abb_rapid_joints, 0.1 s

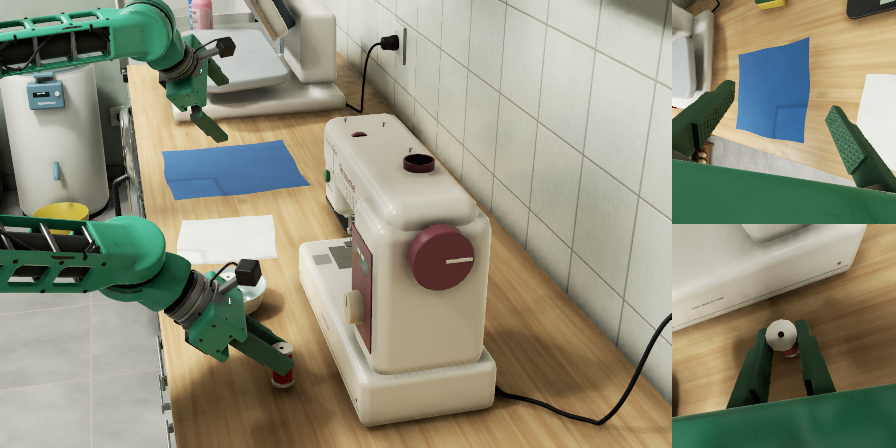R joints -33 -42 7 101 118 43 61, 320 -162 39, 75 -7 -66, -9 -100 0, 26. L joints 15 -48 16 124 -9 -64 172, 313 410 191, 49 51 -71, -15 -76 -64, 104. Torso joints 573. Camera 152 -1121 689, 21 88 -43, 97 -23 0
T_ROB_R: MoveAbsJ [-33.1,-41.5,7.3,101.5,118.1,42.9,60.7], vmax, fine, tool0;
T_ROB_R: g_MoveTo 25.6;
T_ROB_L: MoveAbsJ [14.8,-48.3,16.0,123.8,-9.5,-63.8,171.8], vmax, fine, tool0;
T_ROB_L: g_MoveTo 104.0;
Set_torso [572.9];

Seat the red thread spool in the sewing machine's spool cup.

T_ROB_R: MoveAbsJ [-33.0,-45.7,10.0,107.5,121.5,46.5,54.1], vmax, fine, tool0;
T_ROB_R: g_MoveTo 17.0;
